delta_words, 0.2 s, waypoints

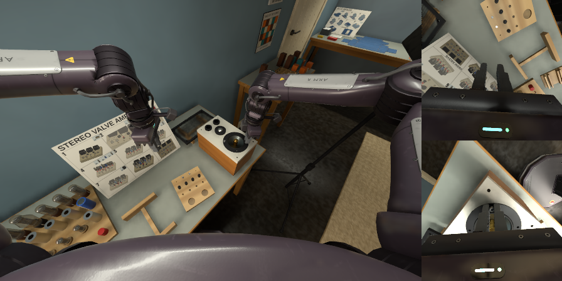R 172 520 409, 0 100 0, 0 0 -100, 8. L -196 414 297, 0 100 0, 0 0 -100, 18. Base. Head 0 52. Camera 1507, 0 79 61, 100 0 0

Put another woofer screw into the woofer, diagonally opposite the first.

R right 1 down 1 near 1 tipnear 1 open 15 L right 0 tipaway 0 B500500500 E499500
